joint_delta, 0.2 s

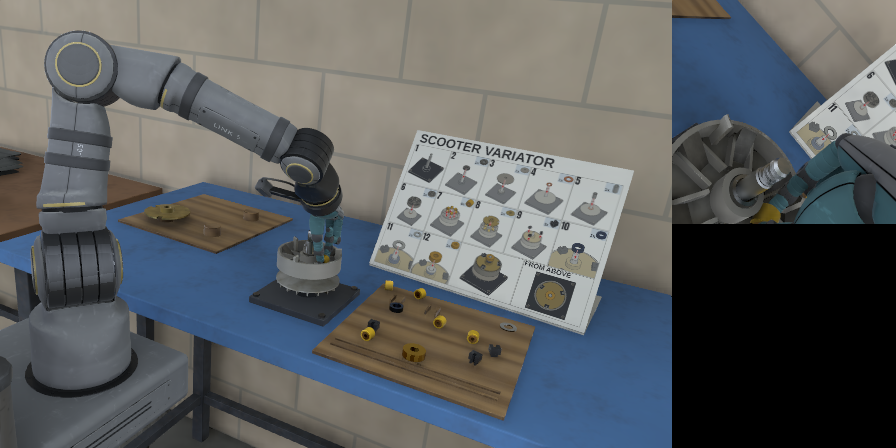R joints 124 -16 69 120 56 55 -82, 370 -218 90, 0 0 -100, 100 -1 0, 3, tips 13 28 104, 13 50 105, 5 38 53. Torso joints 444. Base. Camera -437 -614 456, 86 40 -32, 45 -89 9

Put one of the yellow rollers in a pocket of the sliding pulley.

R501503503502499495498497t501509497i501491497m500500500 B500500500
